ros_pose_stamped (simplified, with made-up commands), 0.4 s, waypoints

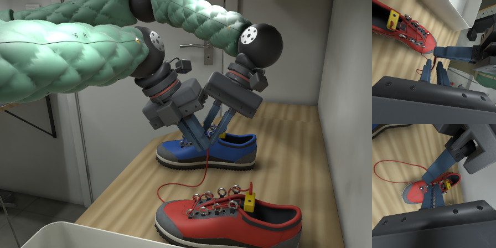R 801 -43 189, 51 9 -85, 85 -18 49, 4. L 811 -9 190, -46 -35 -82, -87 0 49, 14. Base. Camera 862 -610 467, -15 91 -38, 99 15 -1
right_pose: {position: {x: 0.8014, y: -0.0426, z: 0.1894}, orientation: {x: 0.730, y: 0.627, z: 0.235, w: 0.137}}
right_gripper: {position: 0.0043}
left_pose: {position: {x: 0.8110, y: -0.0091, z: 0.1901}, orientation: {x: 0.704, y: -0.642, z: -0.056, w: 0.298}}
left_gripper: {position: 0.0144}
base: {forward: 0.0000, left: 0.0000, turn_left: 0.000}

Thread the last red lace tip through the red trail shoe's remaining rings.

right_pose: {position: {x: 0.8012, y: -0.0426, z: 0.1895}, orientation: {x: 0.730, y: 0.627, z: 0.235, w: 0.137}}
right_gripper: {position: 0.0002}
left_pose: {position: {x: 0.8108, y: -0.0090, z: 0.1902}, orientation: {x: 0.701, y: -0.645, z: -0.057, w: 0.297}}
left_gripper: {position: 0.0000}
base: {forward: 0.0001, left: 0.0000, turn_left: 0.000}
